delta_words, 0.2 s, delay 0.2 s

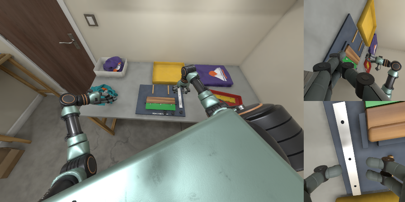R 233 680 508, 0 100 0, -99 0 17, 37, tips 0 -28 130, 12 26 130, -12 26 131. L -252 546 386, 69 50 52, 40 -87 30, 0, tips 0 -26 139, 12 -24 156, -12 -20 155. Base. Camera 1554, 0 85 53, 100 0 0

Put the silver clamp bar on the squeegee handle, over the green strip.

R right 11 down 1 away 9 ccw 6 open 1t500500500i500500500m500501500 L right 0 tipaway 0t500492493i500506498m500505498 B500500500
